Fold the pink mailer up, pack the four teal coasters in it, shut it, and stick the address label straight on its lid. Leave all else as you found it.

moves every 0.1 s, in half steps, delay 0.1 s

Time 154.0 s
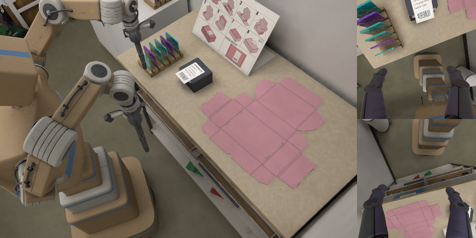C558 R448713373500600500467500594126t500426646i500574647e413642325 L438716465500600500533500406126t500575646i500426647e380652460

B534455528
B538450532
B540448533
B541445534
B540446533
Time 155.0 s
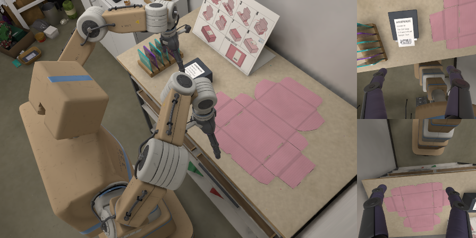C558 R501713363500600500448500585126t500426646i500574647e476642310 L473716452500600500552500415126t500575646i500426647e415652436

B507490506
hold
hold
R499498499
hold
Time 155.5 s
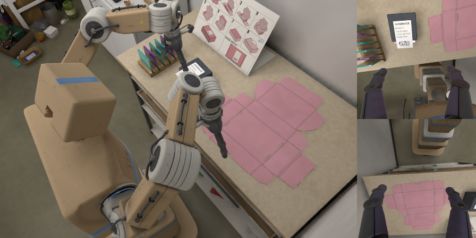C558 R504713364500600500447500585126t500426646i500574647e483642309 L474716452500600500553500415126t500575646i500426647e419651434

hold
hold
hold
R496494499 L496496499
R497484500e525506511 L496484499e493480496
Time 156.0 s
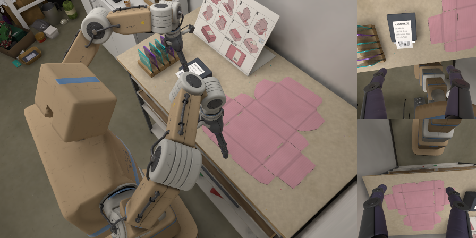C558 R505713363500600500447500585126t500426646i500574647e483642309 L475716451500600500553500415126t500575646i500426647e419652434

R499470499e538500515 L496468499e490462496
R499460499e529484513 L496458499e499460499
R497462497e510474509 L499462499e506470500
R496476499e502480507 L499476499e508484500
hold
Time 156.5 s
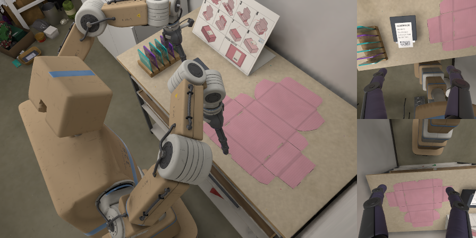C558 R505705363500600500447500585126t500426646i500574647e488639311 L475708451500600500553500415126t500575646i500426647e417643433

R499498499
hold
hold
L496498499
Lt500502499i500498499
Lt500509495i500491496
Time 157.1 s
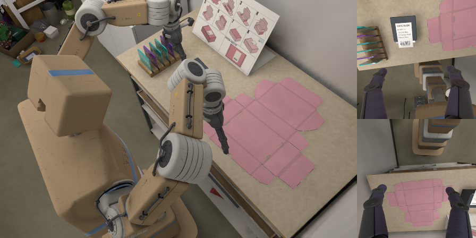C558 R505705363500600500447500585126t500426646i500574647e488638311 L475708452500600500553500415126t500575646i500426647e418643433

Lt500518488i500481489
Lt500523483i500476485
Lt500518486i500480486
Lt500509492
Lt500503497
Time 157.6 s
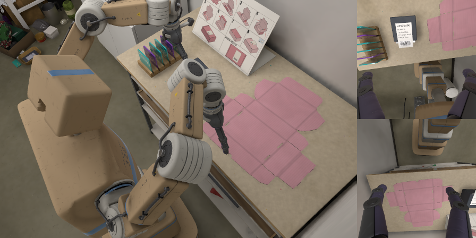C558 R505705363500600500447500585126t500426646i500574647e488638311 L475708452500600500553500415126t500600628i500400631e418643433

hold
hold
L498518520515498484500t500495504i500506503
L501538538531498466500t500489509i500512507
L503558548536500454500t500498501i500503502
L505574545533500451500t500491506i500514508e443520591
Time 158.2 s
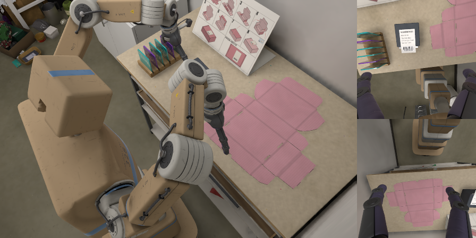C558 R505705363500600500447500585126t500426646i500574647e488638311 L476712456510599511554503416126t500597631i500404633e411642443

L508588536526500456500t500495504i500504502
L506594529521500462500t500490508i500510507e488552567
L504600528517502467500t500492506i500504503e504576571
L503600527515502468500t500492506i500505504e511586566
L501598525514502472500t500496503i500506504e513598560
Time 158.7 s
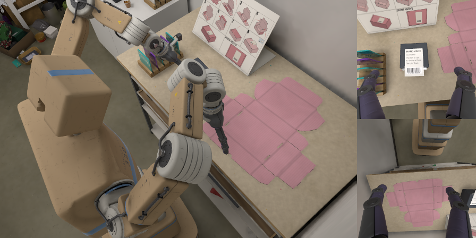C558 R505705363500600500447500585126t500426646i500574647e488638311 L479735466544584532555502417126t500585639i500414640e403653464

L500594521513502474500t500497502i500506503e511604553
L498560511509502484500t500496502i500510504e505572534
L496522504t500498501i500502501
Lt500496501i500508503
Lt500501500i500498500
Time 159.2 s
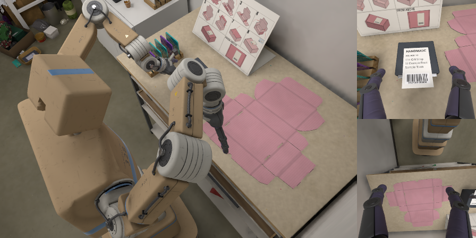C558 R505705364500600500447500585126t500426646i500574647e488638311 L479753471558572537554500416126t500579644i500423644e404671474

Li500497499
hold
L498498496
R496496496 L498496496
hold
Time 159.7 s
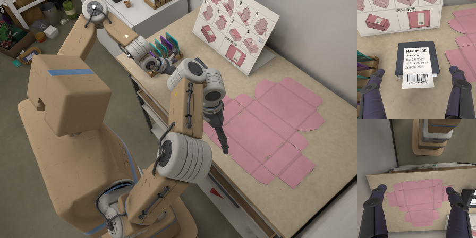C558 R505705364500600500447500585126t500426646i500574647e488638311 L479753471558572537554500416126t500580644i500421644e404671474

R498498496
hold
hold
L513514506
L528530517
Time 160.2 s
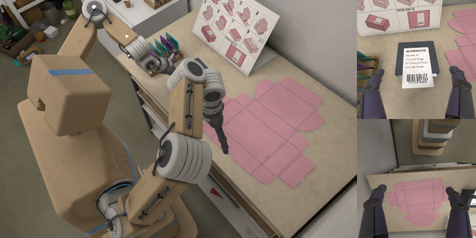C558 R505705363500600500447500585126t500426646i500574647e488638311 L479753471558572537554500416126t500580644i500421644e404671474

L535538524
L534536522
L534536522501498499500e514550505
L531534520
L518520513
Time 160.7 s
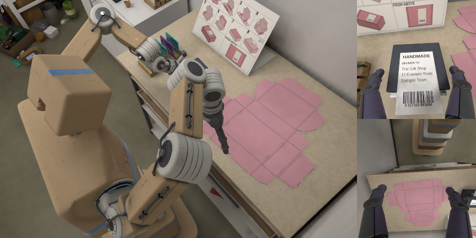C558 R505705363500600500447500585126t500426646i500574647e488638311 L488762477558572538555500416126t500580644i500421644e408680475

L506506503
hold
Lt500495503i500505503
Lt500495502
Li500505502
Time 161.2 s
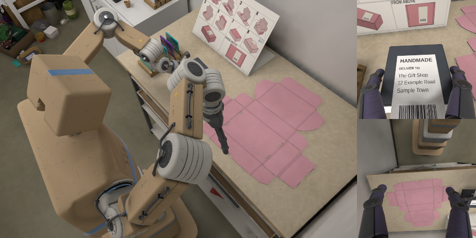C558 R505705363500600500447500585126t500426646i500574647e488638311 L491765478558572538555500416126t500580644i500422644e409683475

Lt500492503i500508503
Lt500483506i500524506
Lt500473507i500539507
L499496499t500471507i500543506
L497488497
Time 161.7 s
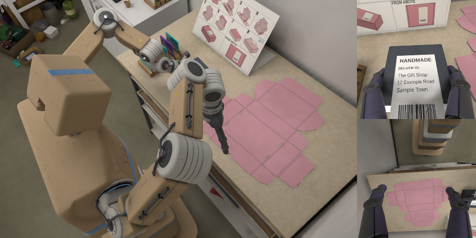C558 R505705363500600500447500585126t500426646i500574647e488638311 L491765479558572538555500416126t500572646i500430647e409683475

L500476500
L512462516
L526452540501498499500
L537462560501496499500
L539472573500494497500t500476504i500534502
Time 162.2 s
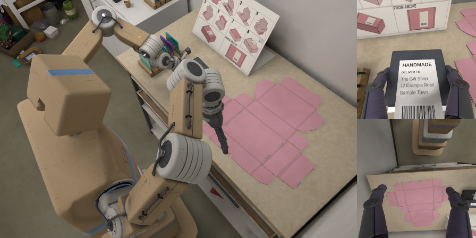C558 R504705363500600500447500585126t500426646i500574647e488638310 L492761482557573538555500416115t500569648i500437650e409681475

L530480575500494497500
L523482582503494497500
L512488589503494497500
L502498593503492497500
L500496581501494496500
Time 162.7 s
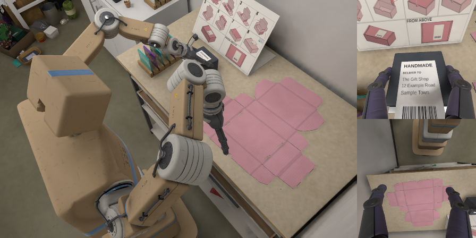C558 R505705363500600500447500585126t500426646i500574647e488638310 L499760500555573541559501419115t500570647i500438650e410684474

L488508570501494499500
L486516557
L488522537
L493526520t500472507i500530502
L491524513499498499500t500480506i500523502
